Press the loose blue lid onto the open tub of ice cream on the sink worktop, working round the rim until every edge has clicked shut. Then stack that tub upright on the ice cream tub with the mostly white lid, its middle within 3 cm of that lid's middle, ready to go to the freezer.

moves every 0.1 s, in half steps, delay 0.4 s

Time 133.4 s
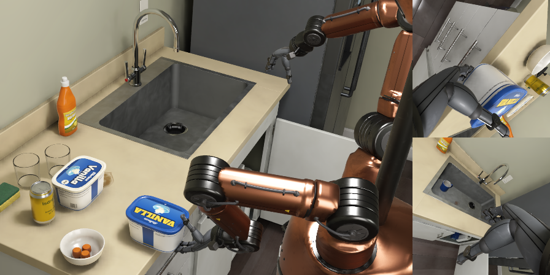C533 R570699647500600500435500576081t513490603i518589604m503590605r489590602e646621590 L497769535411480541518402491081t513517600i519393594m503394598r488395595e514690490

Lt502489502i498507504m500517504r501516507
Lt501488502i498506504m500515504r502514506
Lt503488502m501513503r502512505
Lt503488502m501512503r502510504
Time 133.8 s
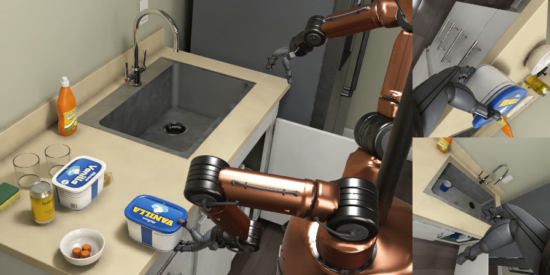C533 R570699647500600500435500576081t513490603i518589604m503590605r489590602e646621590 L497769535411480541518402491081t511502604i519394595m503395601r488397596e514690490

Li500505503
Lt496488501m501511503
Lt489488501i501505503r503508503
Lt484487500m502511503
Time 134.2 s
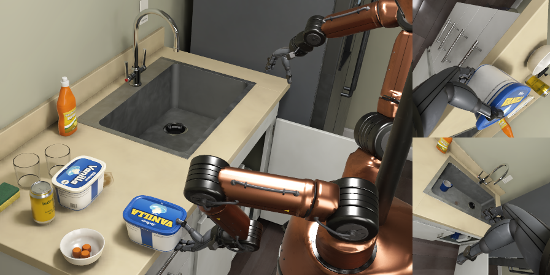C533 R570699647500600500435500576081t513490603i518589604m503590605r489590602e646621590 L497769535411480541518402492081t517502605i517395596m503399601r488400598e514690490

Lt482487499
Lr502510504
Lt496487501i500503502
L500490500t508488503m500511503
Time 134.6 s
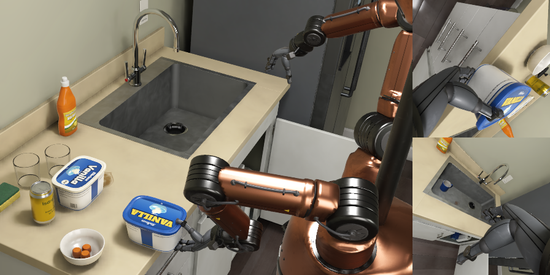C533 R570699647500600500435500576081t513490603i518589604m503590605r489590602e646621590 L497769535411481541518402492081t514502605i518396597m503399601r489400598e514690490

L499484502t516489503r500512505
L498480501t515488503i499505503m499511503
L498480501t509488502r500510504
L498478501t498489502m500511503r501508503
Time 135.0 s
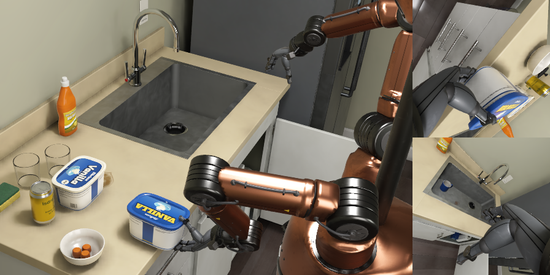C533 R570699647500600500435500576081t513490603i518589604m503590605r489590602e646621590 L497769535411481541518402492081t502502603i519397597m504398601r490398597e514690490

L498480501t487488501m501510503r502507502
Lt480487499i501506504
L500494500
Lt493487501r502509504
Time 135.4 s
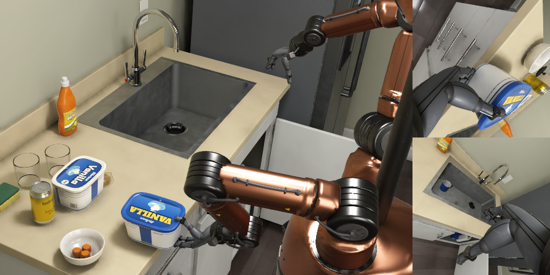C533 R570699647500600500435500576081t513490603i518589604m503590605r489590602e646621590 L497765535411481541517402492081t520502605i518396596m503399601r489401599e514687490

Lt503488502i500504502r501511505
Lt507488503i499503502
Lr500511505
Lt502487502m500511503r500510504
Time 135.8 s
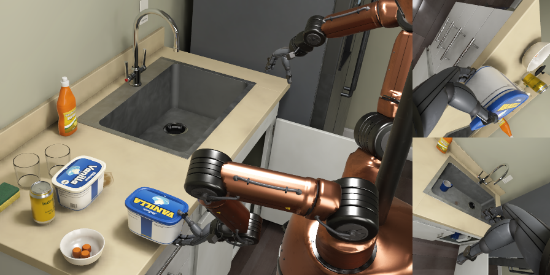C533 R570699647500600500435500576081t513490603i518589604m503590605r489590602e646621590 L496764536411481541518402492081t503501603i520397598m504398601r490398597e514684489

Lt498487502i500506504
Lt496487501r501509503
hold
Lt498486501i500505503
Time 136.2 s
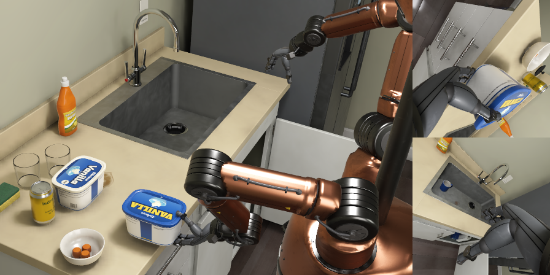C533 R570699647500600500435500576081t513490603i518589604m503590605r489590602e646621590 L496764536411481541518402492081t511502605i519396597m504398601r489399598e514684489

hold
Lr500509504
Lt499488502m500511503
hold
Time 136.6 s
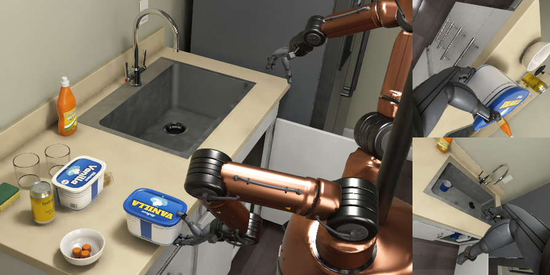C533 R570699647500600500435500576081t513490603i518589604m503590605r489590602e646621590 L496764536411481541518402492081t509502604i519396597m504398601r489399597e514684489

Lt500487502
hold
L498488501
L490464508501502502500e506464502
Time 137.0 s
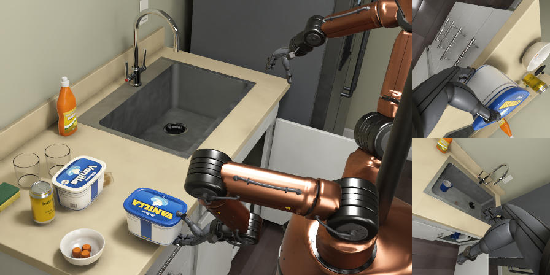C533 R570699647500600500435500576081t513490603i518589604m503590605r489590602e646621590 L496764536411481541518402492081t509502604i519396597m504398601r489399597e514684489

L482442514m500511503
L475428516
L469426521501502502500t498486501
L460432526
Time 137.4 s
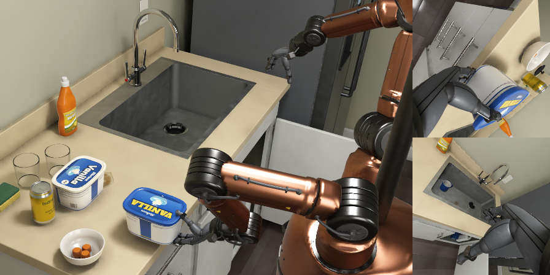C533 R570699647500600500435500576081t513490603i518589604m503590605r489590602e646621590 L496762536411481541517402492081t510502605i519396597m503398601r489399597e514684489

L450440532501502504500
L439456539499504504500m501511503
L432470544499504502500i500506504r501509504e509480511
L427482546501504502500e502498515
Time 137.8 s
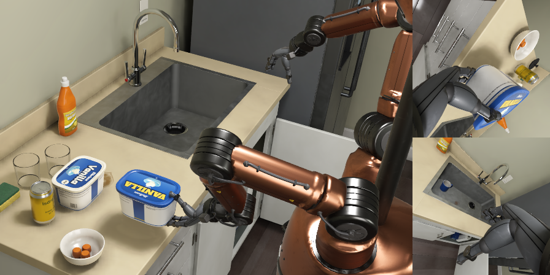C533 R570699647500600500435500576081t513490603i518589604m503590605r489590602e646621590 L490748540411481542517402492081t510502605i519396597m503398601r488399598e517669487

L427490548501504502500e497510518
L427494548499504502500e495520519
L425494548501504502500t499487502e496518522
L427494548502506501500
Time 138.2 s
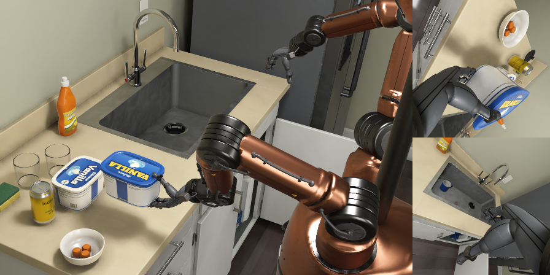C533 R570699647500600500435500576081t513490603i518589604m503590605r489590602e646621590 L477740549412481545517402492081t510501604i519396597m503398601r489399598e520661487

L427492548t500486502
L427494546501504502500i499505503m500510503r500508503
L435494540501504502500
L450494532499504502500
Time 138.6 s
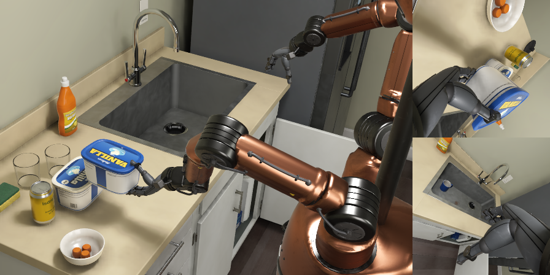C533 R570699647500600500435500576081t513490603i518589604m503590605r489590602e646621590 L460739559414481547517402492081t510502604i519396597m504398601r489399598e520664491

L467494522
L485496510i500506503
hold
hold
